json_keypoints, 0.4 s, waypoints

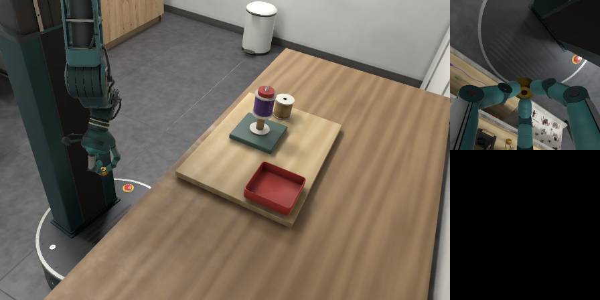R 59 -22 617, 0 0 -100, -28 96 0, 16, tips 0 -16 150, 14 8 151, -15 9 151. Base. Camera 845 -594 1520, -38 65 -65, 82 57 9
{"arm": {"points": [59.7, -21.7, 737.3, 64.6, -39.2, 617.3, 54.4, -4.2, 617.3], "thumb": [0.0, -15.7, 150.0], "index": [14.3, 8.3, 151.2], "middle": [-15.0, 8.7, 151.4]}, "base": [0.0, 0.0, 0.000]}

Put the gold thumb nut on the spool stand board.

{"arm": {"points": [66.2, -15.5, 839.7, 67.9, -23.7, 719.5, 61.6, -3.1, 719.9], "thumb": [0.0, -9.2, 146.7], "index": [2.0, 0.9, 144.0], "middle": [-1.6, 0.7, 143.7]}}
